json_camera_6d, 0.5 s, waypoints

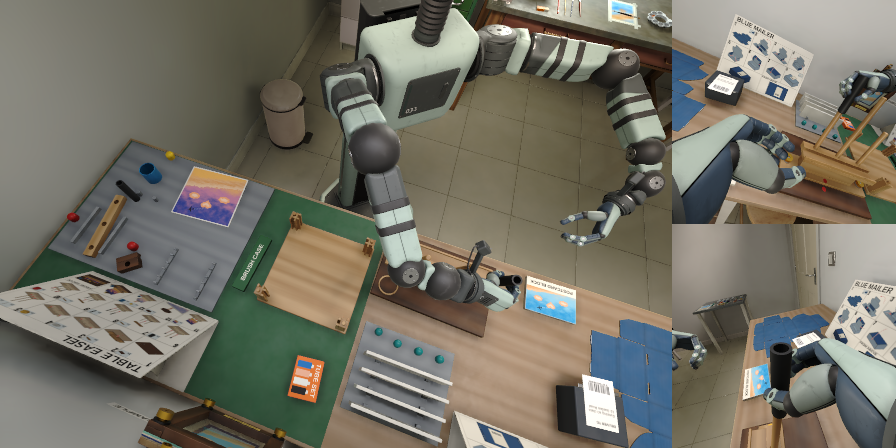R 372 123 702, 61 -28 74, 63 74 -24, 13, tips 13 26 104, 20 50 105, 5 53 105, -8 36 47. L 576 12 800, -94 9 32, -4 -99 16, 20, tips 12 -23 105, 18 -55 105, 3 -55 105, -10 -56 102. Base. Camera 962, 3 -42 -91
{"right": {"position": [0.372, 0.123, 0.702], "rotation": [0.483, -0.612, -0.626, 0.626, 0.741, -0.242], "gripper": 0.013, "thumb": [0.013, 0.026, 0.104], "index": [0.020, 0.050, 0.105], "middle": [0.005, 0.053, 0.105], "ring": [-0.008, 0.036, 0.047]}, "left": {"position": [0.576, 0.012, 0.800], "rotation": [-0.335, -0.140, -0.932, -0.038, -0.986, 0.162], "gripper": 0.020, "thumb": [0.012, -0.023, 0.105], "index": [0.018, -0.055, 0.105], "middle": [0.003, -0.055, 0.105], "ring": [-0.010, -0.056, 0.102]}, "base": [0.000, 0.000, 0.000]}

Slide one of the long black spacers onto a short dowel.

{"right": {"position": [0.372, 0.125, 0.713], "rotation": [0.482, -0.611, -0.628, 0.627, 0.741, -0.241], "gripper": 0.000, "thumb": [0.012, 0.034, 0.102], "index": [0.020, 0.048, 0.104], "middle": [0.005, 0.045, 0.101], "ring": [-0.008, 0.036, 0.047]}, "left": {"position": [0.575, 0.012, 0.800], "rotation": [-0.335, -0.140, -0.932, -0.038, -0.986, 0.162], "gripper": 0.019, "thumb": [0.012, -0.023, 0.105], "index": [0.018, -0.056, 0.105], "middle": [0.003, -0.055, 0.105], "ring": [-0.010, -0.056, 0.102]}, "base": [0.000, 0.000, 0.000]}
